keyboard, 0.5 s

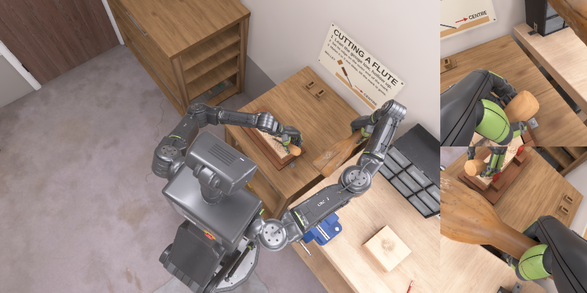R 538 1180 563, 19 91 -36, -60 40 70, 0, tips 15 45 121, 22 48 125, 5 42 121, -12 47 122, -27 47 108. L 294 1295 582, 20 90 -39, -87 -3 -50, 32, tips 15 -21 124, 22 -69 126, 4 -68 125, -12 -64 121, -27 -66 109. Base. Camera 2278, -2 91 42, 100 2 0

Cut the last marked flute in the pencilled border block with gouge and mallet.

R> a47 f52 w65 i7 e13 l2 L> d1 f1 x15
